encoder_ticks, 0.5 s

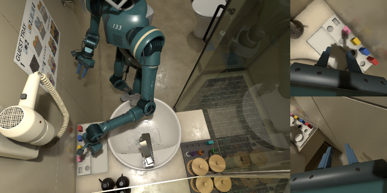R joints 13 13 -51 137 -10 -102 38, 369 -41 982, 66 14 -74, 20 -98 0, 35. L joints 34 34 -15 83 35 -88 10, 575 367 926, 38 0 -93, 3 -100 1, 44. Torso joints 465. Base. Camera 458 641 1912, -29 -30 -91, -76 64 3
2199,2191,1471,3604,1939,882,2485,35,2430,2434,1882,2995,2452,1051,2165,44,465,0,0,2048

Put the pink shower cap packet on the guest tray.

2198,2192,1472,3604,1940,883,2485,35,2581,2326,1813,2666,2420,1218,2032,44,465,0,0,2048
